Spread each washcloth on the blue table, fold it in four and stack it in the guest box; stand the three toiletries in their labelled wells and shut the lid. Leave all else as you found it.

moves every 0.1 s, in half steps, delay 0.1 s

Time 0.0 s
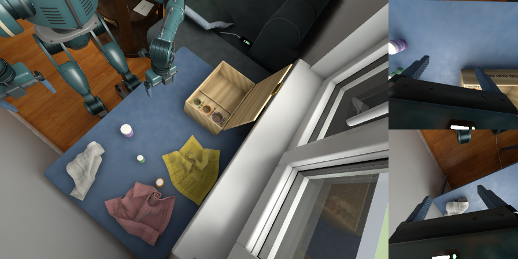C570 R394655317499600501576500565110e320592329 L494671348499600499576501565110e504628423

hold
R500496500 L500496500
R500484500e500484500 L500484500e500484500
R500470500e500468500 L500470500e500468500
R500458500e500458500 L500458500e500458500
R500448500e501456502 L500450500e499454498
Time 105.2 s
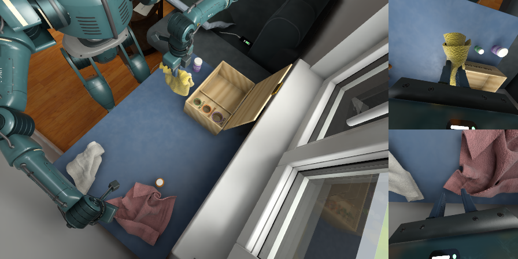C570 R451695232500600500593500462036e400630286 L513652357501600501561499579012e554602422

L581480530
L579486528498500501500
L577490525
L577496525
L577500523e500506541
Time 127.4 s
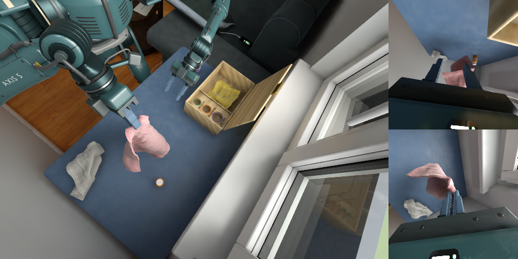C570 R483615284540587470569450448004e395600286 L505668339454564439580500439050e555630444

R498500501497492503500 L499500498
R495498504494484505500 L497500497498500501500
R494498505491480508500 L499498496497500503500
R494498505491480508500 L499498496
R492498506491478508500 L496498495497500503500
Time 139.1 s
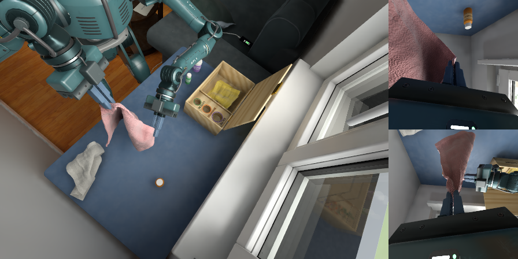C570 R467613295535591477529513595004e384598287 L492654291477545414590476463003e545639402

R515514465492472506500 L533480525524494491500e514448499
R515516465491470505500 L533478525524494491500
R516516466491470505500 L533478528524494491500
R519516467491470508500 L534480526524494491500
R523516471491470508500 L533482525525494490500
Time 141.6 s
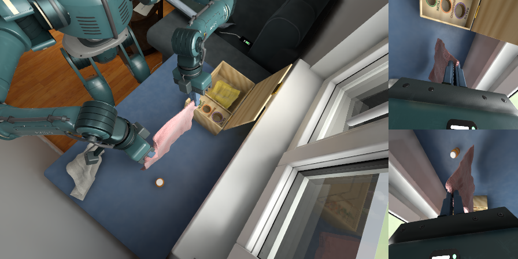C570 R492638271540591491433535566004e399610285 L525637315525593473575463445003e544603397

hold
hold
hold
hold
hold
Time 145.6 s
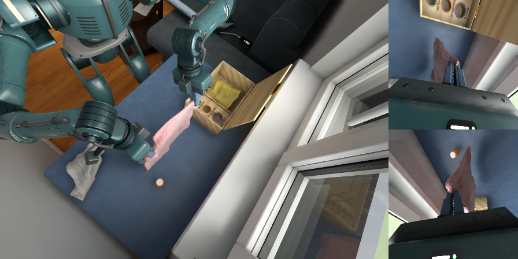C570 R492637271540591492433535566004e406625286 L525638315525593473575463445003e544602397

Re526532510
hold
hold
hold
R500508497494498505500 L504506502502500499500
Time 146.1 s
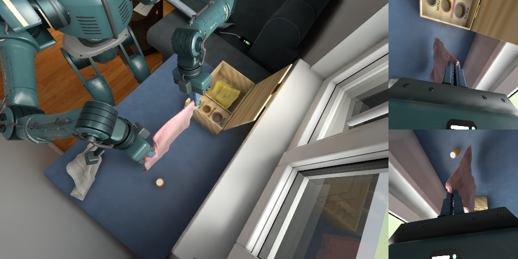C570 R492637271540591491433535566004e409629287 L525637315525593473575463445003e544602397

R501516494488496510500 L507512505502500496500
R501524494483494511500 L509518505503500495500
R501528494483494511500 L511522507505500496500
R501534494483496511500 L509528505505498496500
R499536496486496508500 L508532507505498496500
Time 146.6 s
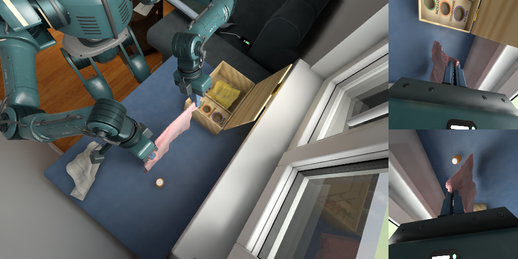C570 R492643270533593482428537559004e410630288 L527642317528593475574463444003e545604397

R493540501493498508500 L498536510506500498500
R483544508501500507500 L487540513504500502500
R473552517503500507500 L474548521504500505500
R462558526503500507500 L463556530504500505500
R451562532504500505500 L452560539504500505500e506520508
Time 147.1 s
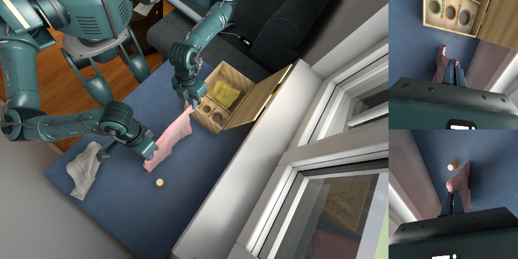C570 R488655273527594480425533557004e405637288 L524653320527594479575466443003e546610397

R445564537504500505500 L445564544505500506500e504522505
R442564539504502505500 L441564545505500506500
R440562540503502507500 L440564546505500506500
R442560539503500507500 L442560546507500505500
R446556538505500506500 L445556544507500505500
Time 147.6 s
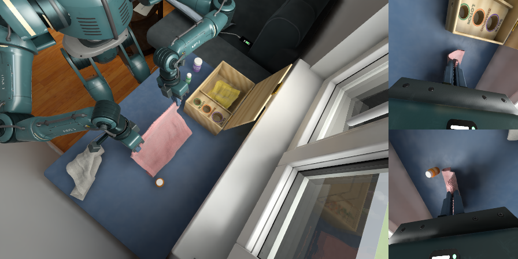C570 R474671284523596483424529558004e390646290 L509670331523596482576471442003e546617398

R449554536506500508500 L449552541506500508500
R451550532505500509500 L450548540506500508500
R452548533505500509500 L450548540506500508500
R450548533505502509500 L449546539506500508500
R450546533508502509500 L450544537506500508500
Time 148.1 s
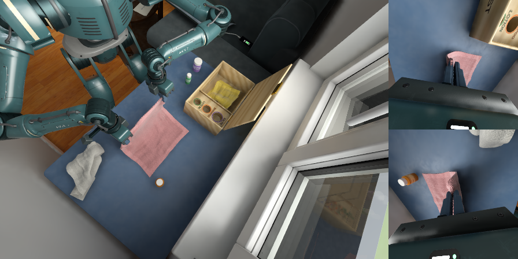C570 R461685294517598487422522559004e379651293 L495683342517598487578479441003e545626396

R452544533508500509500 L452542539508500509500
R455542531506500511500 L453542538508500509500
R457540530505502509500 L456540535506500508500
R460536527506502508500 L461534531506500508500e491520495
R464532522506500508500 L464532529506500508500
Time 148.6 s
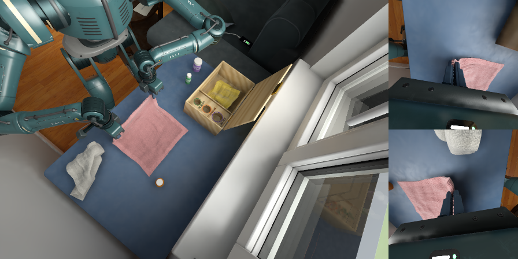C570 R450696302510599492421513560004e370652296 L483694351510599492579487440003e542634394

R469530519505500509500 L469530525506500508500
R471528518505500509500 L472528523506500508500
R474526516505502509500 L475524520506500508500
R477524513505502509500 L477522519506500508500
R480520511503500507500 L480520516508500507500
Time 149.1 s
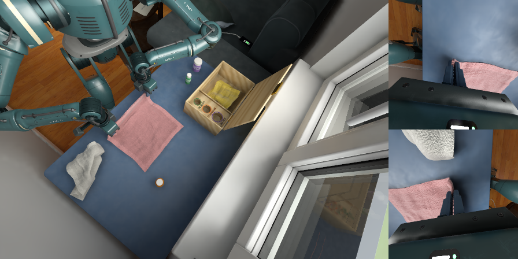C570 R442703308503600498420504560004e366653298 L476702356503600497580496440003e540640394

R483514508505500506500 L486514511507500505500
R490508503 L492508509
R496504501
hold
hold
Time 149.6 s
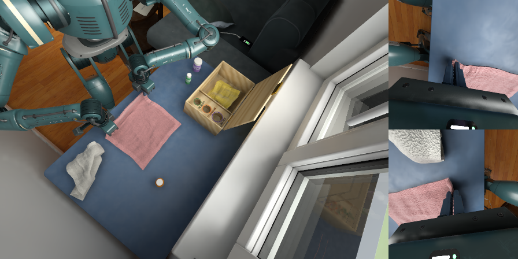C570 R440706310501600500420500560004e365654299 L473704359500600500580500439003e539641394

R494500499498500501510 L498500504500500500510
R488500502498500501522 L495500507500500500521
R485500504 L493500508
R484500505500502500520 L491500508500500500517
R485500507 L489500509
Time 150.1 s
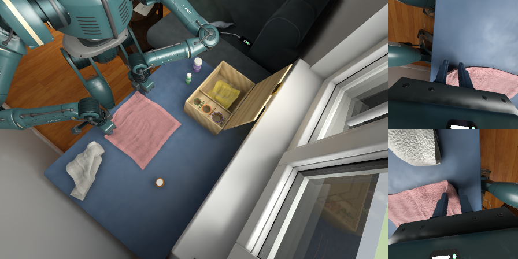C570 R437706311500600499420500561035e363652299 L472704360500600500580500439032e539642394

R483500508501500502507 L489500509500500500505
R485496507 L489498509
R487492506 L489494509
R488486504 L491488508
R493482503500500500497 L494482502
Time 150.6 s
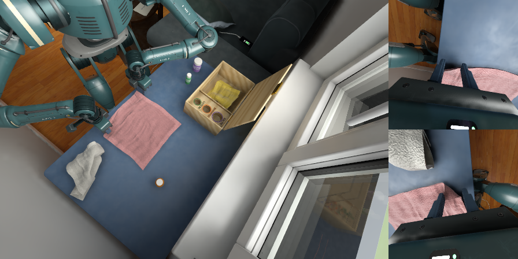C570 R433704312500600500420500561042e360650299 L469703363500600500580500439037e538642393

R505472496 L504472492
R516462487500500500495 L512464483500500500496
R525458483 L517462476
R525462483 L517464476
R516476487 L512478483
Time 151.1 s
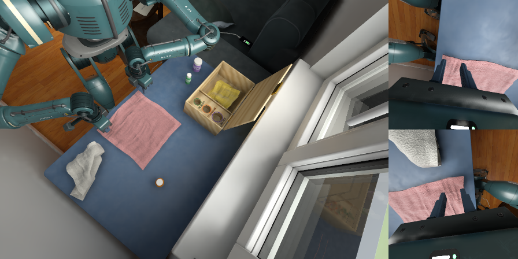C570 R437695309500600500420500561034e364649297 L472694358500600500580500439033e539637392

L505492493
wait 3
R500500500
hold
hold
R512500490 L514502489
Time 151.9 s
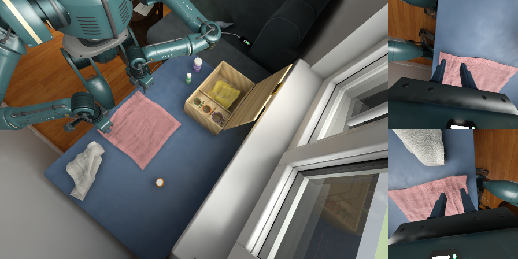C570 R438694309500600500420500561034e365649296 L472693357500600500580500439033e539636392

R527500476 L528502475
R540500463 L543502461
R547500457 L550502454
R554502452 L558502448
R560502447 L562502443
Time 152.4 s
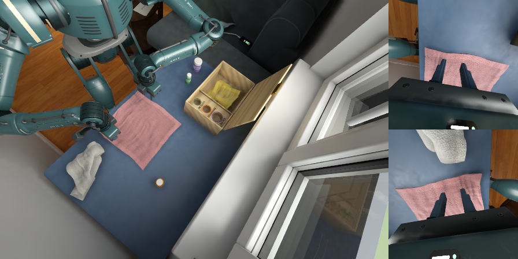C570 R448694299499600500420499560034e375651294 L484694347500600500580500439033e542635395

R563500444 L565502440e506482501
R563500444 L566502439500500500500
R561502445 L566502442
R559502450 L561504448
R555504456499500498500 L555504453
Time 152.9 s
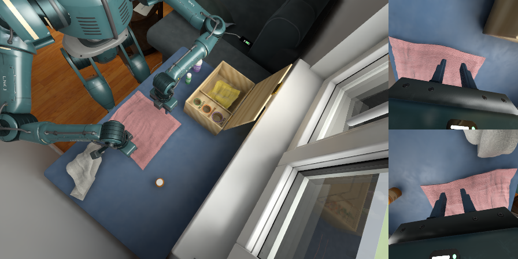C570 R465695284499600500420499561034e392651292 L501694331500600500580500439033e542632394

R547506462 L547506460
R539516469 L540516467
R534526472 L536528474
R528536477 L529534479
R522534482 L522534482
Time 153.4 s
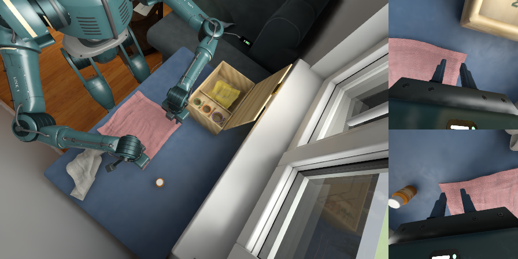C570 R475700276500600500420499561034e403651293 L511700323500600500580500439033e540634392

R512522490 L512522490
hold
hold
hold
R502510499 L498508501
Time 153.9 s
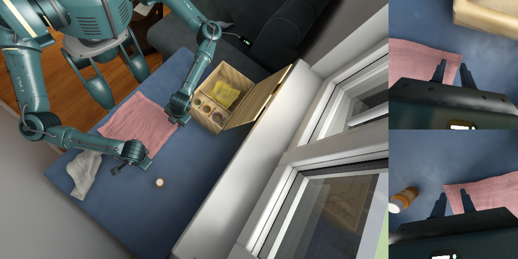C570 R477703275500600500420500560034e405652294 L513702321500600500580500439033e540635391

R503518500 L498516501
R504524502 L498522501
R503526500 L498522501
R503524500 L498520501
R502516499 L500516500
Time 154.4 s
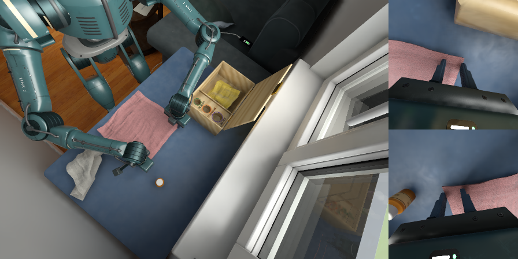C570 R478709275500600500420500560034e406654295 L513707322500600500580500440033e539638391

R502508499 L500510500
hold
hold
R500502500500500500490 L500504500500500500490
L500504500500500500490
hold
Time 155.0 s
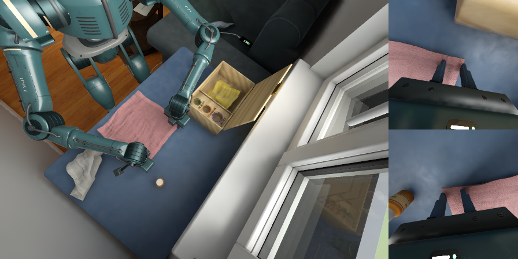C570 R478710275500600500420500560026e406654295 L513708322500600500580500439025e538639391

hold
R502504499500500500490 L500504500500500500490
R502504499500500500490 L500504500500500500490
hold
hold
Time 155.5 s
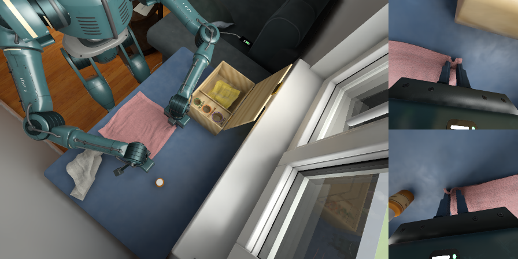C570 R478710275500600500420500560015e406654295 L513708322500600499580500439015e538639391

R500502500500500500492 L501504502502500499493
R500502500500500500492
R499502498500500500496
hold
R499504498500500500495
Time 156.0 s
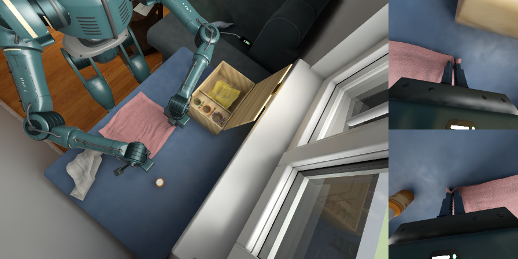C570 R478710275500600500420500560008e406654295 L512708322500600500580500439007e538638391

hold
hold
hold
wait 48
R495484504 L497486505500500500500
R489464509499502498500 L492466509499500498500e511474504
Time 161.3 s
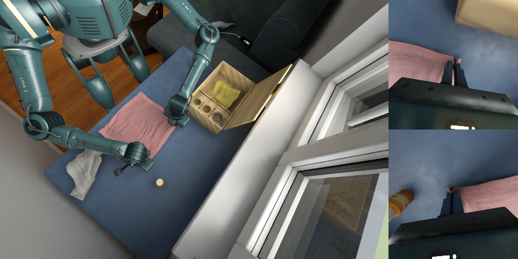C570 R478710275500600500420500560004e405654295 L512708322500600500580500439006e539638391

R484448513497500497500 L484448513497500497495e515468509
R480444516 L480444516e512470506
R477448519499500498500 L475448520499500498500
R472454523 L473452524499500498500
R467460526499500498500 L466460528499500498500
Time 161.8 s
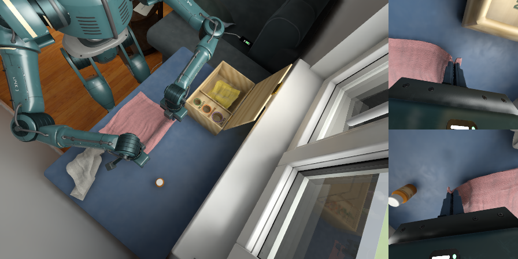C570 R473696279502600498420503561004e397651292 L507695326502600498579497439003e542631393

R465464530499500496500 L463466530499500498500
R462472533 L460472533497500497500
R458478534499500498500 L459476535
R458484534499500498500 L458482537499500498500
R456490535499500498500 L455488536500500497500
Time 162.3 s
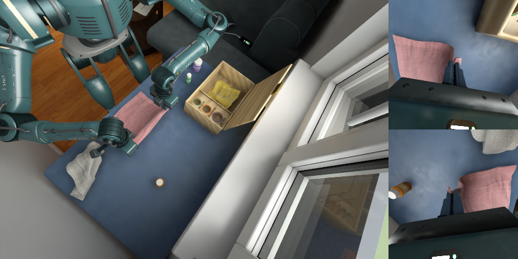C570 R463688287505600496421506561004e386650292 L497687335504600496579494439003e544628395

R456498535499500498500 L455498536500500497500
R456504538499500498500 L455504536499500498500
R458510537499500498500 L455510536499500498500
R459514535499500498500 L456514535499500498500e490506488
R461520531499500498500 L460520533497500497500
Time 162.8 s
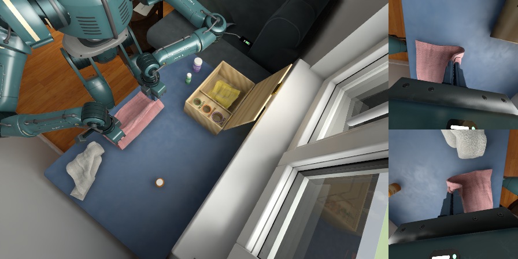C570 R451688297507600494421509561004e373650294 L485687345507600495579491439003e542630392

R463526530499500498500 L461526534
R466532528499500498500 L465532530499500498500
R470536524499500498500 L470536524499500498500
R478536518499500498500 L477536519499500498500
R484536513499500498500 L481536515499500498500
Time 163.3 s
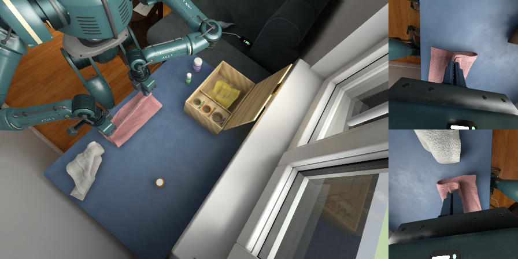C570 R442696305509599493421511560003e363650298 L476695353509599493579489440003e538636390

R488536510497500497500 L486536511499500498500
R489534509 L488534510499500498500
R491530508 L492528509
R494522505499500498500 L495522507499500498500
R497512503 L497514503
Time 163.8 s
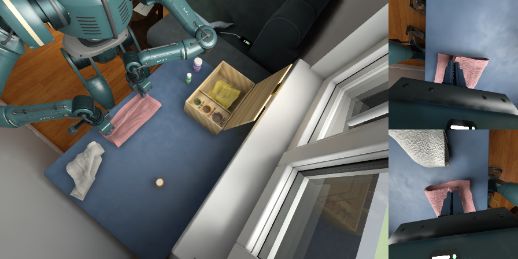C570 R439705307510599492421513560003e359651300 L472704355510599492579487440003e536641389

R498504501
hold
hold
R497502503503500503510 L497498503501500502510
R492500506505500506521 L494498505504500505521
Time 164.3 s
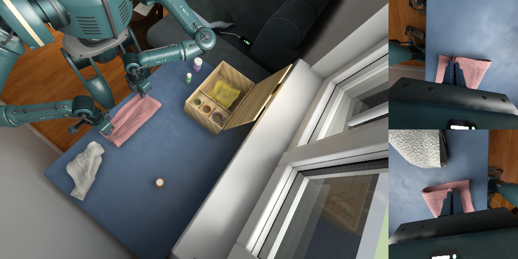C570 R439706308510599492421513560006e359652300 L472705356510599492579487440008e535641389

R489498509506500508500 L489498509506500508500
R489496509506500508521 L488498510506500508519
R488496510506500508500 L488496510506500508500
R486494508505500506506 L488496510506500508505
R485492510504500505500 L484494513505500506500
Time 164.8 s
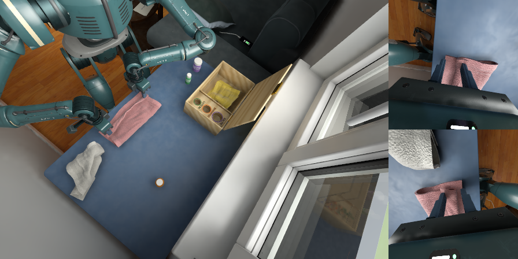C570 R435705310503600498421504561038e359651300 L469704358503600498579496439037e536642390

R484492513504500505500 L482492512
R486490514504500505500 L483488511503500503500
R488486510503500503503 L488484510503498503500
R497478505501504502500 L497476505
R504470499501508502500 L504470502501496502503e509478498
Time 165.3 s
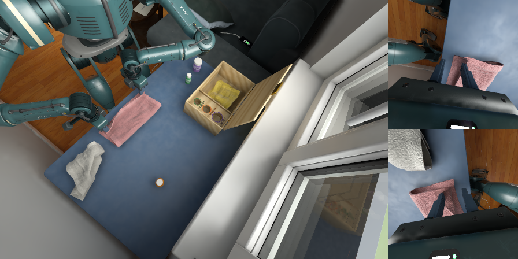C570 R432701313500600500421500562041e358649300 L465700361500600500580499440037e535642389

R510468497500508500500e514492489 L510466500
R509472495500508500500 L510468500500496500500
R504484499 L507480499
L503494500500498500500
R500500500
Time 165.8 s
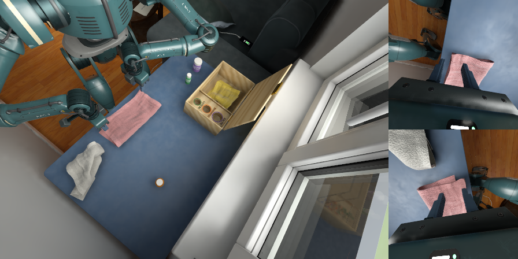C570 R434695312500600500425500566041e361648298 L467694361500600500582500442040e537637389

hold
hold
hold
R502500499500512500500 L506498501500494500500
R505498496500522500500 L515494503500488500500
R506498495500528500500 L522492505500486500500
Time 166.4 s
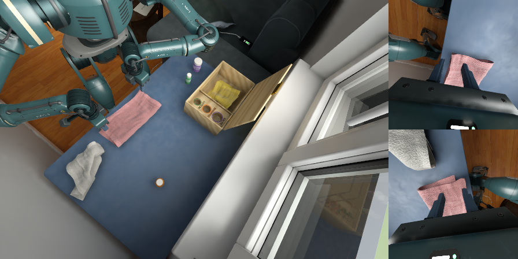C570 R434695312500600500429500570041e361649298 L468693361500600500583500445040e538637391

R506498495502528499500 L525490506500484500503
R505498493502530499500 L526488507500484500500
R505498493503532500500 L531486506500484500500
R508498494501534502500 L535484508500482500500
R509496492500536500500 L536484510500480500500
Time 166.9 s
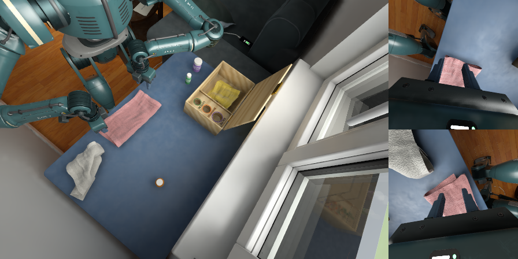C570 R436695311500600502451499587041e362650298 L475690363500600500591500458043e544635398

R509496492502536499500 L537486511500480500500
R507498492502536499500 L539486510500482500504
R508498491502536499500 L540486509500480500500
R508498491503534500500 L542486510502478499500
R507498492503534500500 L540488511502478499500
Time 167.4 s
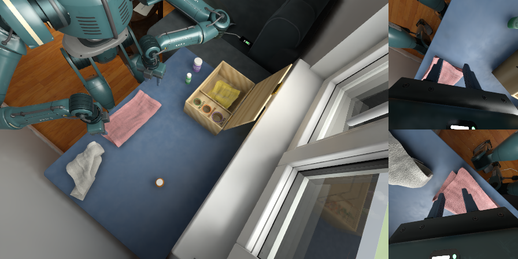C570 R438694308501600502482498598041e364652298 L486686366500600500597500475047e550632408

R507498492500534500500 L540488511500478500500
R508498494500534500500 L540490511500478500500
R508500494502532499500 L540494511500476500505
R505502491502530499500 L540496514500474500500
R504504492503530500500 L541496516500472500500
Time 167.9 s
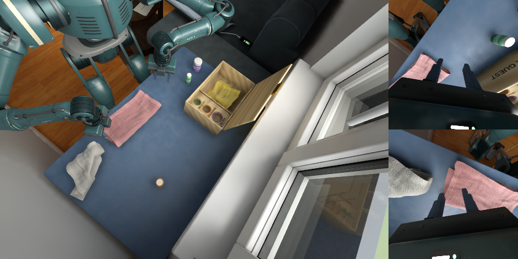C570 R440694306502600503513497599041e365653298 L497684369500600500600500497052e554630420

R504508492503530500500 L545496518500468500500
R502512490503530500500 L548498518500466500505
R502514490503530500500 L548498518502464499500
R502516490502530499500 L548498518502464499500
R502516490502528499500 L545498518500464500500
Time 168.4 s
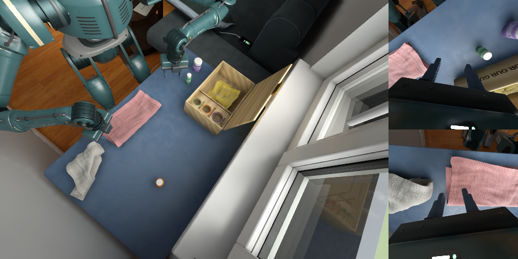C570 R441697304503600505541495591041e365655300 L509683373500600500596500528057e555629434

R501516492503526500500 L539498517500466500504
R501512494503524500500 L533498515500470500500
R501510494502522499500 L526500510500474500500
L515500506499484498500
R499502498500504500500
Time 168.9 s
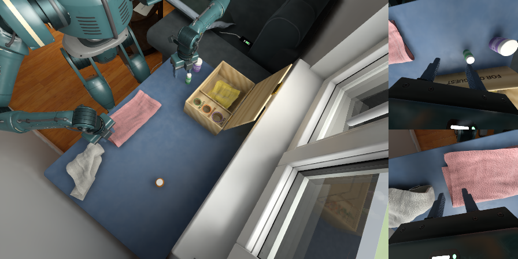C570 R441700302504600506560493580041e364657301 L518682377499600500585501553061e555628443

L500500500502500499500
hold
L500500500500500500500
R500502500500500500505 L500500500
R503512503
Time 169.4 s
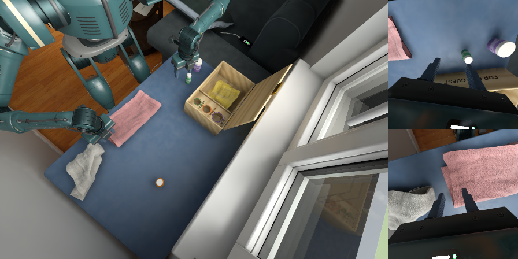C570 R441700302504600505561493579041e364657301 L519682377500600500584500554061e555628443

R502524506
R502534509
R502536509
R503532507
R504524505
